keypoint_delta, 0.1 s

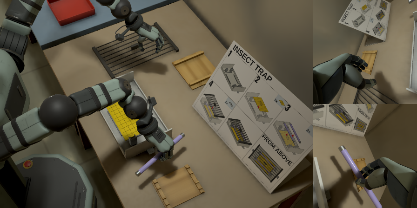R 24 1114 610, -1 100 -4, 82 -1 -58, 11, tips 13 24 105, 18 49 106, 3 47 105, -11 43 102. L -22 1053 1004, -1 100 0, -100 -1 7, 41, tips 12 -13 105, 18 -66 105, 3 -66 105, -11 -66 102. Base. Camera 1204, 0 81 58, 100 0 0

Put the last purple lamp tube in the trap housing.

R479498524510499488495499507t499510498i499493498m500499500r501497499 L500500500495500500504500499t500501500i500500500m500499500r500500500 B500500500
